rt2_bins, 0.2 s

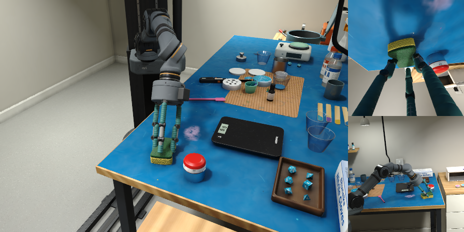R 852 40 35, 56 -15 -81, -17 94 -29, 48. Base. Camera 1493 24 543, -85 7 -53, 8 100 0

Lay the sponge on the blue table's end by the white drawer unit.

0 126 122 145 129 128 128 162 128 128 128
